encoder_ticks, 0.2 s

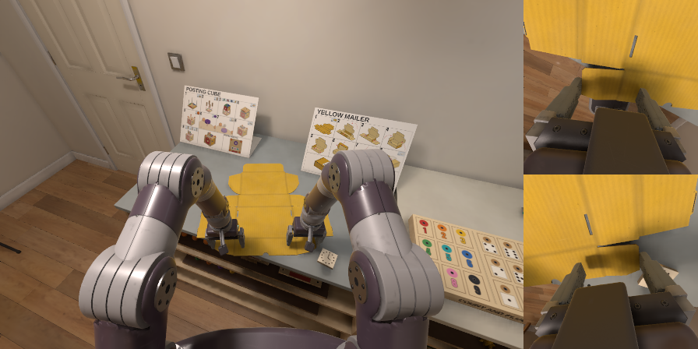R joints -4 35 24 99 8 19 -3, 449 -152 32, 5 5 -100, 0 -100 -5, 94. L joints -10 35 26 98 8 18 2, 443 114 31, 5 -5 -100, 0 -100 5, 94. Torso joints 692. Base. Camera 25 -1 772, 72 -1 -69, -1 -100 0
2003,2450,2326,3171,2137,2262,2013,94,1939,2442,2345,3162,2140,2256,2069,94,692,0,0,2048

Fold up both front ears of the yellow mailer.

1996,2434,2321,3174,2172,2279,1990,94,1930,2427,2340,3165,2170,2274,2046,94,692,0,0,2048
